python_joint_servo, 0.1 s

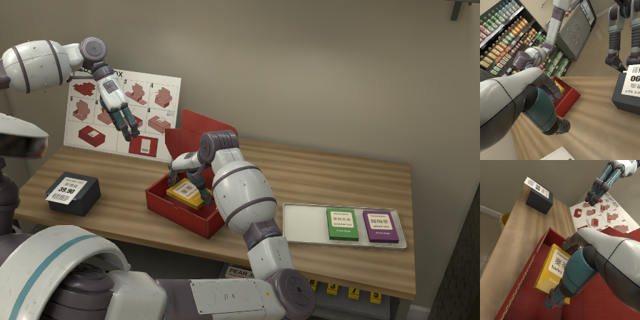R joints 80 31 -50 102 73 -75 -28, 717 2 85, 12 1 -99, 16 99 2, 119, tips 22 -14 151, 30 126 154, 6 127 154. L joints 120 53 -93 81 136 -82 -94, 743 260 206, 8 -18 -98, 44 89 -13, 60, tips 22 -18 153, 30 -98 155, 6 -98 155. Torso joints 441. Base. Camera -255 -677 1057, 72 38 -59, 48 -88 2
right.servo_j([1.397, 0.543, -0.876, 1.780, 1.276, -1.306, -0.491])
right.gripper.move(0.119)
right.move_thumb(0.022, -0.014, 0.151)
right.move_index(0.030, 0.126, 0.154)
right.move_middle(0.006, 0.127, 0.154)
left.servo_j([2.097, 0.921, -1.615, 1.414, 2.382, -1.425, -1.635])
left.gripper.move(0.060)
left.move_thumb(0.022, -0.018, 0.153)
left.move_index(0.030, -0.098, 0.155)
left.move_middle(0.006, -0.098, 0.155)
torso.move(0.441)
base.move(0.000, 0.000, 0.000)

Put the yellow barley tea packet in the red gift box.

right.servo_j([1.347, 0.549, -0.887, 1.773, 1.235, -1.248, -0.529])
right.gripper.move(0.105)
right.move_thumb(0.022, 0.001, 0.155)
right.move_index(0.031, 0.117, 0.157)
right.move_middle(0.005, 0.122, 0.154)
left.servo_j([2.098, 0.922, -1.615, 1.415, 2.382, -1.425, -1.634])
left.move_thumb(0.021, -0.017, 0.154)
